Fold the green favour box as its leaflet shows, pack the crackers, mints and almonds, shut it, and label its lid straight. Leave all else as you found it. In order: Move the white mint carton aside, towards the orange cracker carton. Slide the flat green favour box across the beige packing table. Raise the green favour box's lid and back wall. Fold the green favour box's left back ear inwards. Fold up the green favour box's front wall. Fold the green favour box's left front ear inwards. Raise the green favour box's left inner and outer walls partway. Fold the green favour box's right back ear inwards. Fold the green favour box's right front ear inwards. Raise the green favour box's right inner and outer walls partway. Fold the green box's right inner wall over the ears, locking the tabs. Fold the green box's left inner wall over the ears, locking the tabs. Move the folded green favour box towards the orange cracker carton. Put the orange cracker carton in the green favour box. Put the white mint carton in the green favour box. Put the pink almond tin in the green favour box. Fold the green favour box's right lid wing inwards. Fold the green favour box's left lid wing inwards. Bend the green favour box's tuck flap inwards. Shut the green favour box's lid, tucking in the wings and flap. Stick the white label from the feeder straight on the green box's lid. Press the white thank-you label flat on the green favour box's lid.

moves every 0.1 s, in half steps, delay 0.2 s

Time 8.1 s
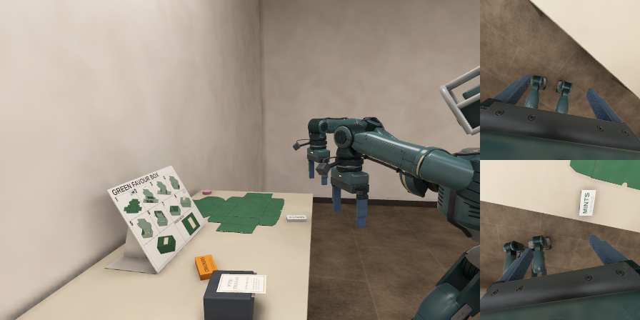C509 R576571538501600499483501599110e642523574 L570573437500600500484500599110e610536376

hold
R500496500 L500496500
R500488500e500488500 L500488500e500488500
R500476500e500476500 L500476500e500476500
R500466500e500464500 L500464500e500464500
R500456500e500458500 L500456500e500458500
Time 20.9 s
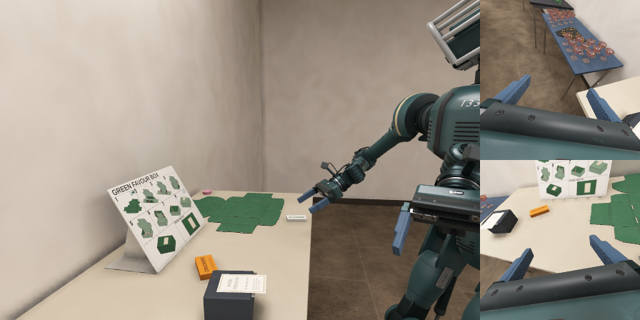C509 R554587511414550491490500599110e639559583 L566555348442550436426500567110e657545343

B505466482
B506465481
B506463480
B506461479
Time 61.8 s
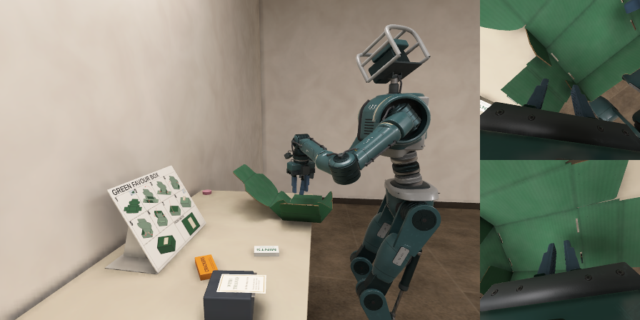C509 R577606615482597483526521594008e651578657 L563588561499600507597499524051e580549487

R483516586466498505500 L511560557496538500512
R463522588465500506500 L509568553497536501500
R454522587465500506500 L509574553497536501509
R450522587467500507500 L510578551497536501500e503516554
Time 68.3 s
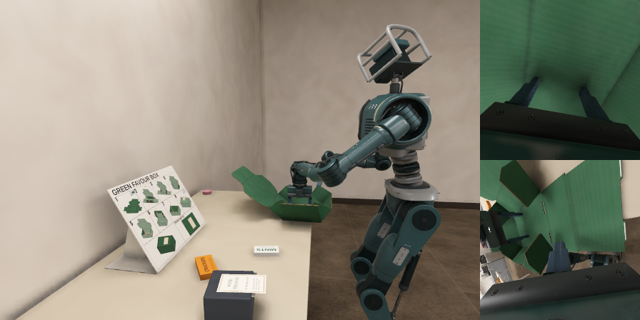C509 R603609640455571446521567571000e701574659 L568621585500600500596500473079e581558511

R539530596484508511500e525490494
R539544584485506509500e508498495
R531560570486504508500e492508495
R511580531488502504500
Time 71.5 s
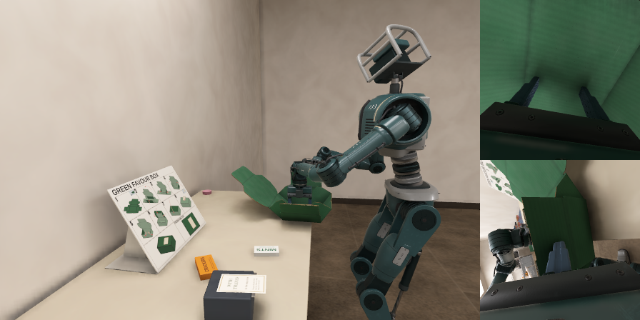C509 R590592629447555435516582555001e692578659 L568621585500600500596500473079e581558511

R533552568
R530560562500502500504e525494490 L501524498500500500507
R528562556500502500500e520498487 L500492500500502500500
R527556550 L498452503500502500515
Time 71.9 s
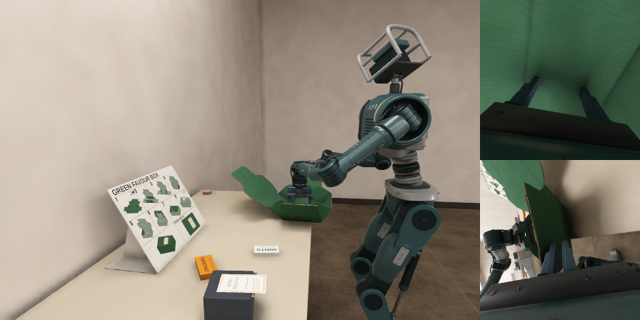C509 R598601643446554436516582555013e700575659 L568621585500600500596500473079e581558511

R517534532 L497412505500502500500
L494396498500502500508
L482404477499502494500
L469420452498502489505
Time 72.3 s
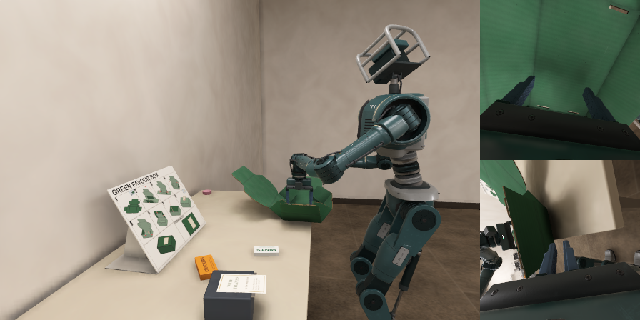C509 R602609650445554436516582555013e702575658 L567606585500600500596500472102e577553511

L454446435496500488500
L446468428496500488500
L441490425496500491500
L444502431498500492500
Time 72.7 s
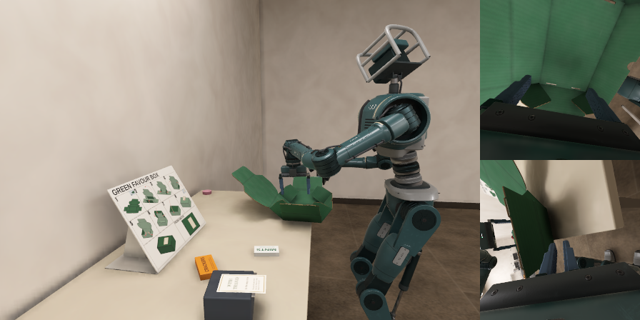C509 R602608650445554436517582555013e702574658 L558594573508600497595492471107e574546502

L466506457
L485502486
hold
hold
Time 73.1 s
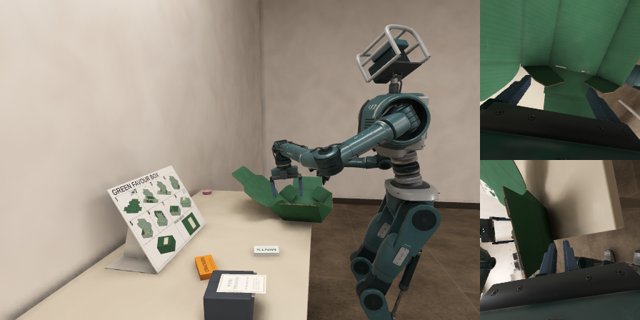C509 R602608650445554436517582555013e702574658 L551594564512599497595488471107e575544497

hold
hold
L504500500
R503500499
L503500499
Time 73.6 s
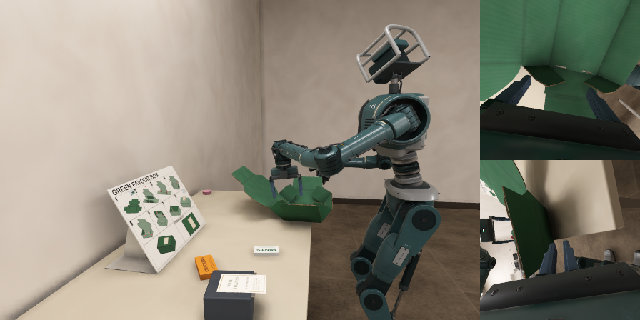C509 R602609650445554436517582555013e702574658 L551594564512599497595488471107e575544497

hold
hold
L510516492
L520530484
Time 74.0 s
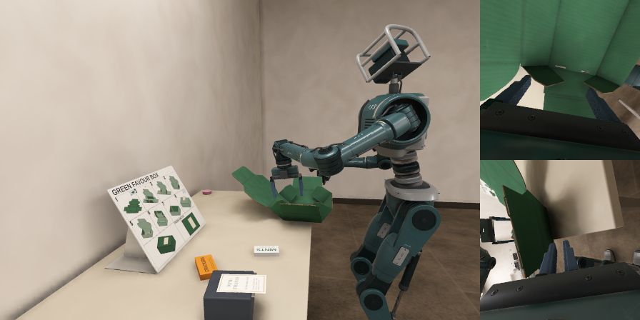C509 R602608650445554436517582555013e702574658 L551594564512599497595488471107e575544497

L538524481500502500500
L553508484501506503500
L567508484498508496500
L567514484496506488500e510508480
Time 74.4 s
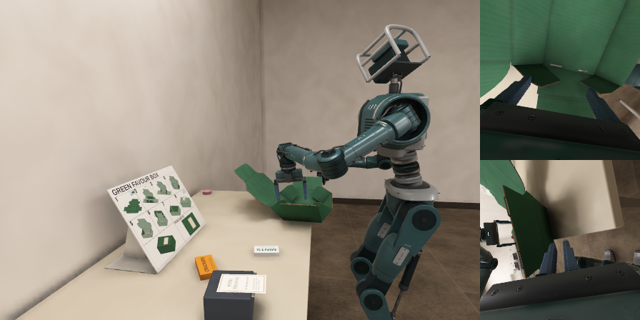C509 R602608650445554436517582555013e702574658 L556597561510599497595489470107e576546493

L558520487498506489500
L541526491499504497484
L518522497
L498516503500500500472
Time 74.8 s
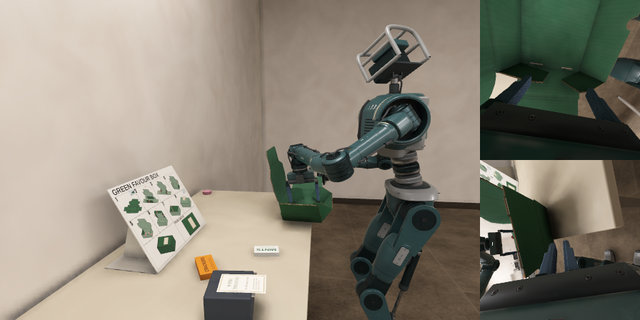C509 R602608650445554436516582555013e702575658 L568599558513599496593487467106e579547488

L487514506500498500500
L486514508502496504474
L486514508504496509500
L487516506505494515481
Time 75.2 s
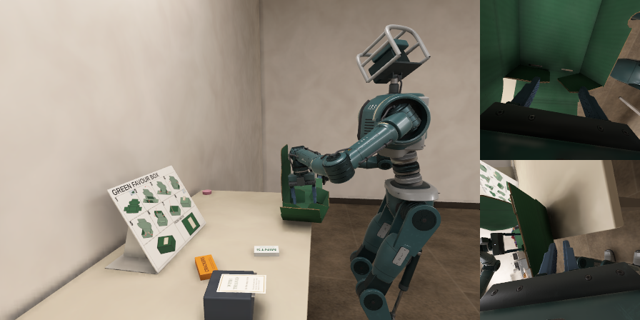C509 R602609650445554436517582555013e702575658 L567601559511599496594489468066e580549488

L490522505504496517500
L493528503503498514500
L496528502503498507500
hold
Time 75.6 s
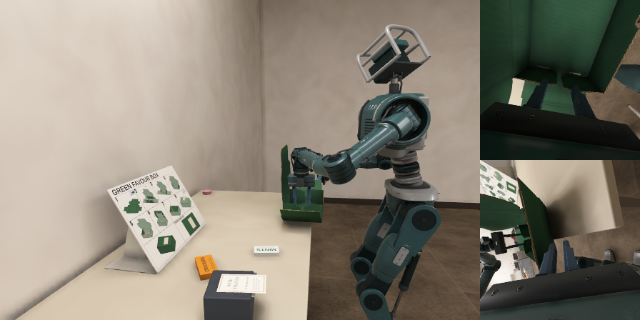C509 R602608649445554436516582555013e702574658 L565602560499600500595500470045e581549487

hold
hold
R487478483500498500515
R477460466500498500530
R467456458499498497500
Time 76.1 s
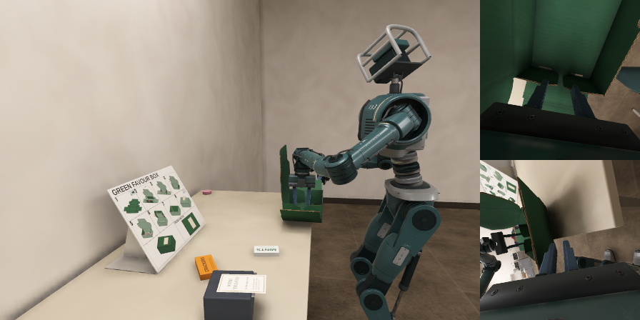C509 R602608649445554436516582555013e702575658 L565603560498600501596502471044e581549486

R464466456499498497535
R458472454
R455482455499500502532
R451490450
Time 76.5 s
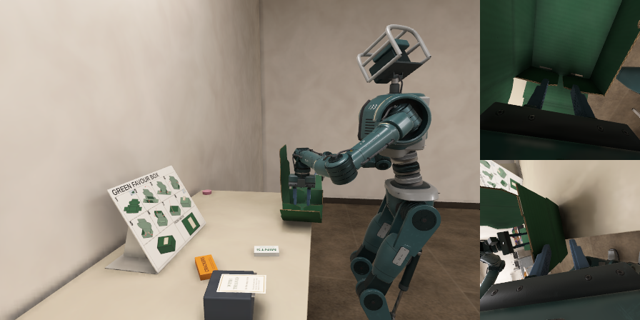C509 R596600640447555435516582555045e696576660 L565603560498600501596502471044e581549486

R452500446502502501512
R454508442504502500500
R459514441507502500492
R464518444511502498500 L501526498499500497500
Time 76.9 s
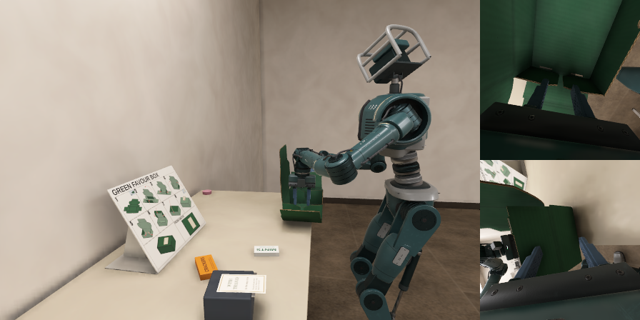C509 R586598629446555436516581556071e688580657 L565603560498600501596502471044e581549486

R468518449512502496500
R477512466
hold
hold
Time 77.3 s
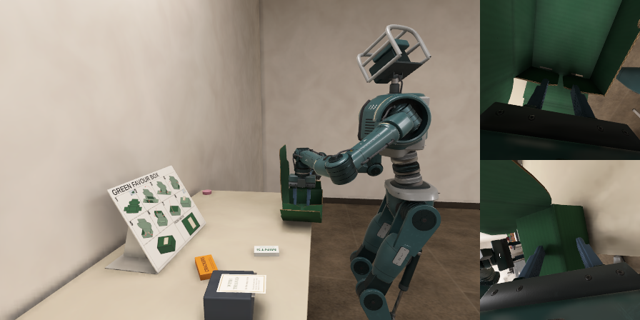C509 R580601620446559440517578561062e683582654 L565603560497600501596503471044e581549486

hold
hold
R496504495518498495500
R494504491533498490500
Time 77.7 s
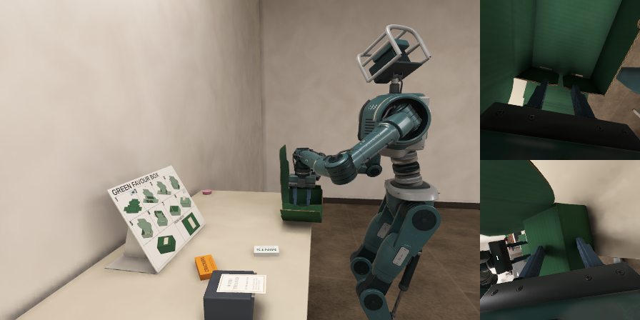C509 R579602618446560440518577561063e682583653 L565603560498600501596503471044e581549486

R493504488538500489500
R494504491538500489500
R493510493540500490500
R494516494540500490495
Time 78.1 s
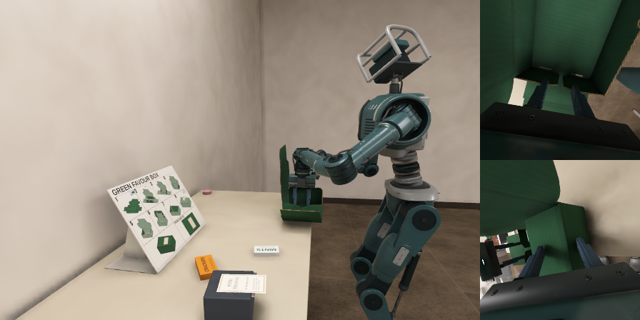C509 R579602616451574454522561576063e674583654 L565603560498600501596503471044e581549486

R497524498538500489500
R497530501538500489487
R497536501537500490500
R498540499535500489488
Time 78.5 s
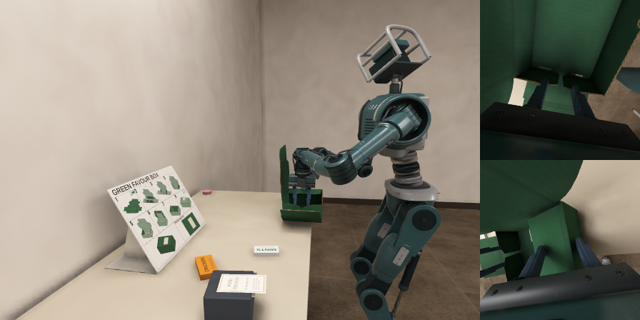C509 R578605616458588477525535590055e666583653 L565603560498600501596503471044e581549486

R500546504534500488500
R501554503528500489500
R501552503519500493497
R500544504512500496500
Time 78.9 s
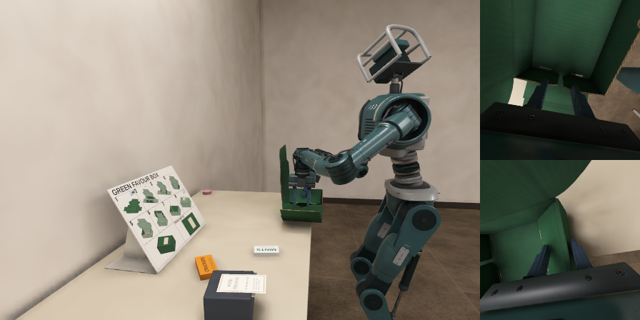C509 R579611617463593500527511596040e661584651 L565603560497600501596503471044e581549486

R499528502
R498512503501498498484
R500500507
R500498507498500499490
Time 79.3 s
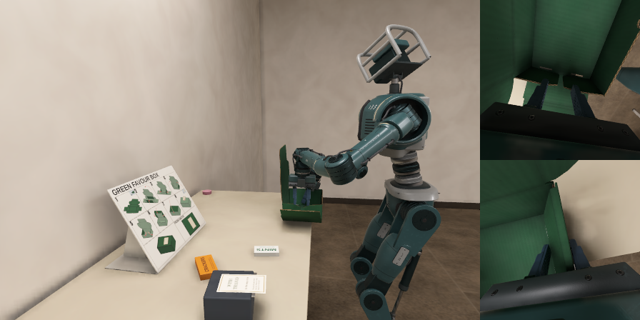C509 R579619618467594510528500596035e660584649 L565603560498600501596503471044e581549486

R502498511501500498490
R501500513503500499490
R501500513503500499490
R501500513503500499490
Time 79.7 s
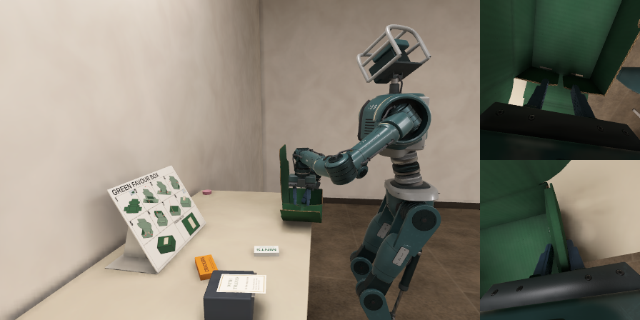C509 R579618619467594508528501596023e661584650 L565603560498600501596503471044e581549486

R501500510504500498490
R500502507503498499492
R498502503501498498494
R499500502501500498495
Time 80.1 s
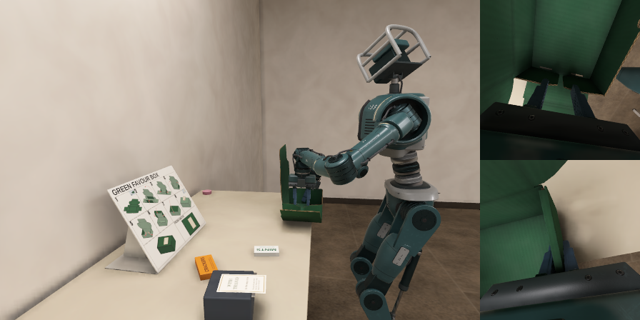C509 R580618621467594509528500596010e662584651 L565603560498600501596503471044e581549486

R497500501500500500495
R497500501500498500495
R497502501500498500505
R497512501
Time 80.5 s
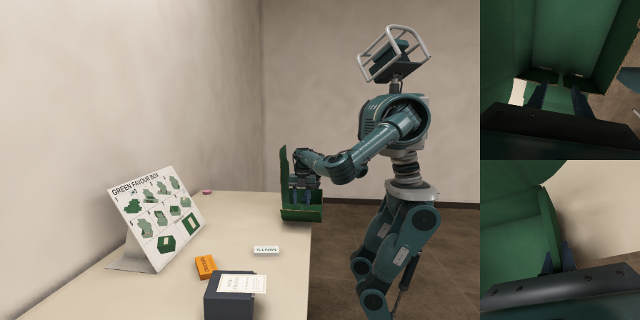C509 R580618621467594510528500596009e661584651 L565603561498600501596503471044e581549486

R498522499
R498532499
R500538500499498497505
R500536500
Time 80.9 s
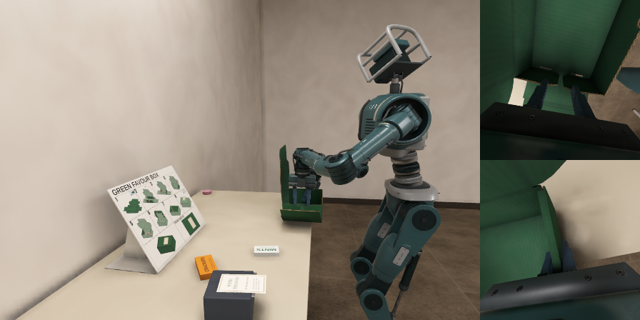C509 R580619621466594510528500596010e662584651 L565603561497600501596503471045e581549486

hold
hold
hold
R497522501500498500492 L503488492499494494512
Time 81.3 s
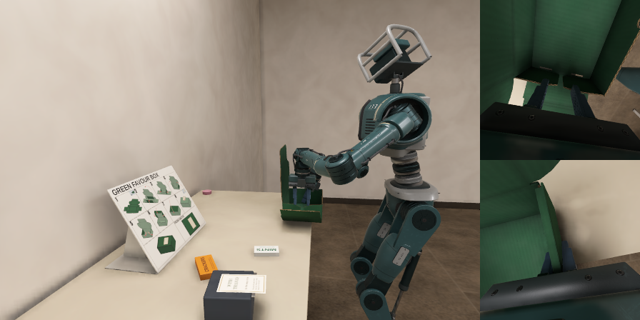C509 R580620621467594510528500596009e662584651 L565603561497600501596503471044e581549486

R496514500 L508456488500486493504
L506452487506476494500
R497512501 L505470484509468494500
L503488481512464493493
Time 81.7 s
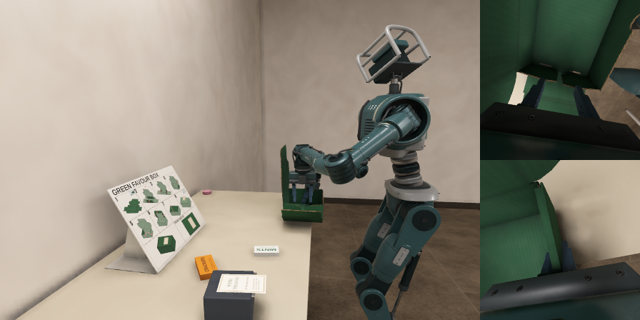C509 R580620621467594509527500596009e661584651 L566596558501600502598500480048e581548484

L502492482512464493500
L502490482510464495492
L502492482510464495500
L503492481512462493493
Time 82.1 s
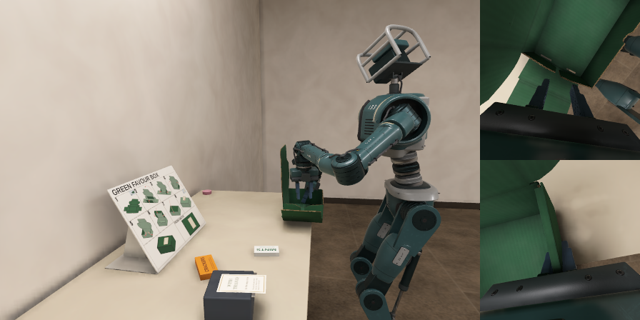C509 R580620621467594509527500596009e662584651 L567593554503599511600496506033e585548476

L501494479512462493500
L498496470513464491494
L494498461514466490500
L491500451515466488496
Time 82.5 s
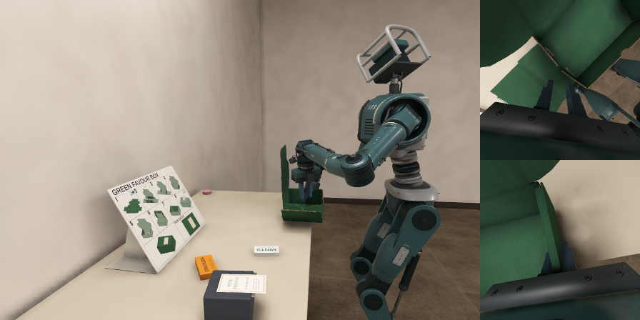C509 R580620621467594509527500596009e662584651 L567592550504598520594489532020e590547468

L489502450515466488492
L487502449513466487495
L488502448513466487496
L488502448515466488500
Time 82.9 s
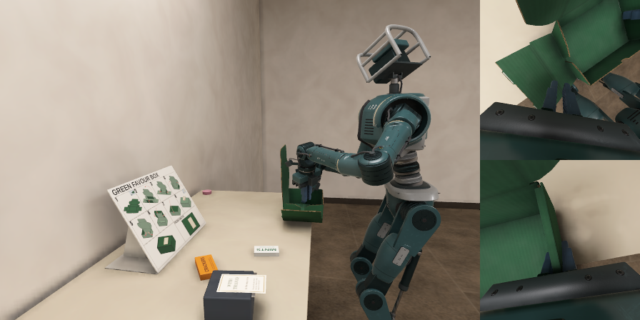C509 R580620621467594509527500596009e662584651 L565591539506595532582477553011e599542456

L487502446515466488497
L486500448515466488500
L487502449516466486500
L489506458519468488500
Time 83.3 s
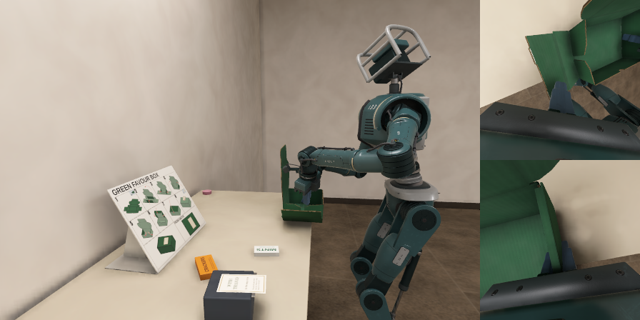C509 R580620621467594509527500596009e662584651 L563592529506591542566465566000e606537449

L491512466521470490500
L493518477523472491500
L493522481524472492500
L494522484524472492500
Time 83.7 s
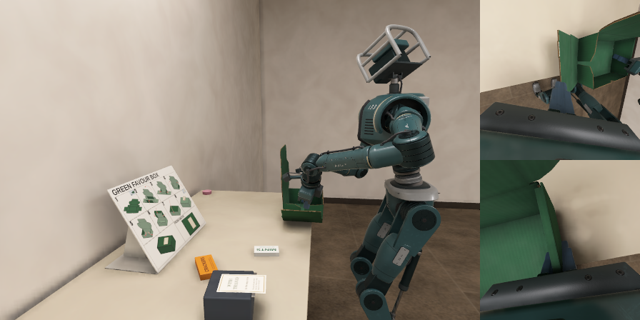C509 R580620621467594509527500596009e662584651 L561593520501582557544449573000e615527442

L494522484525472490500
L493524488527472491500
L497530498527474491514
L504546527529482492500
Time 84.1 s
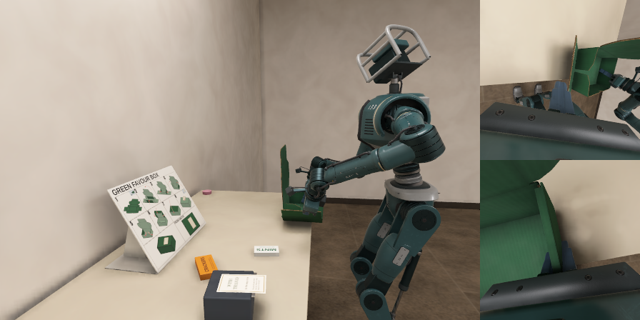C509 R580620621467594509527500596009e662584651 L560597517494572569528435570000e617525440

L515554555530490493529
L524522563522496495500e500544512
L528482560511500498528e496502502
L518462557
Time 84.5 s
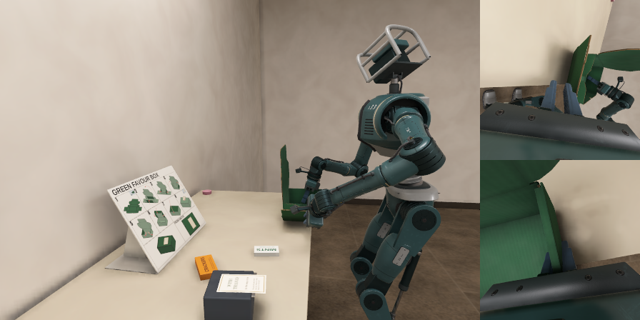C509 R580620621467594509527500596009e662584651 L563606526489556582515419557024e619535442

L508468558500500500525
L497474560
L490480565500500500522
L486490570502500501500
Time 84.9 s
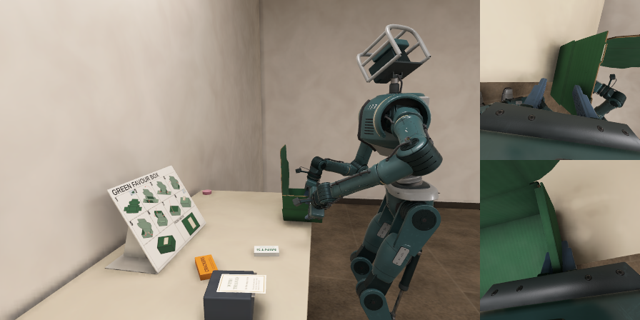C509 R580620621467594509527500596009e662584651 L565599538489555583516418556058e616534443

L487500572502498501504
L493508571496498502500
L496514569492498502492
L499516568489498502500
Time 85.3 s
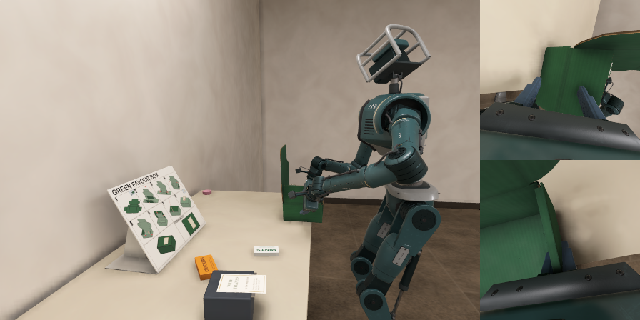C509 R580620621467594509527500596009e662584651 L563598552488555583516419556071e610542449

L500518559488498504500
L499512539
hold
hold
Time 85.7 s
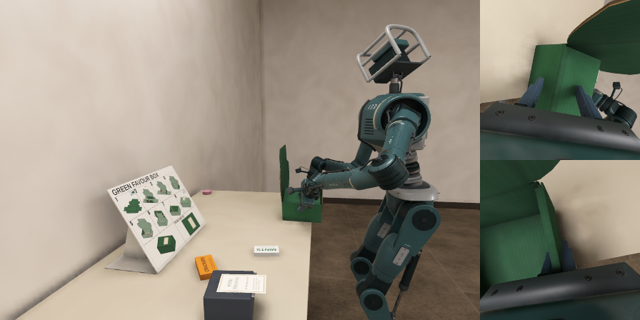C509 R579620621468594510528500596009e662584651 L563601564486559579518423561062e604546455

L498504499498500499500
hold
hold
L501504506483500504500
L501504510467500507500
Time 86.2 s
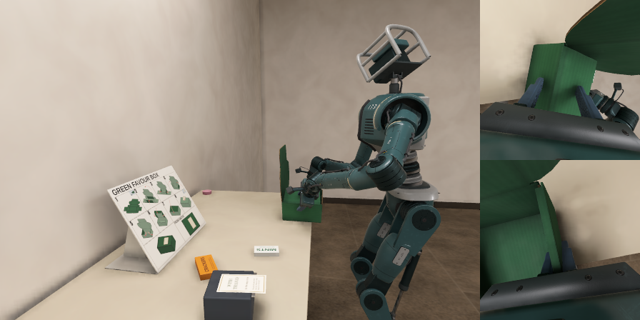C509 R579620621468594510528500596009e661584651 L563601564486560579518423561063e603547456

L499504513460500510500
L497506512460500510500
L498510511460500510500
L500516507462500511495
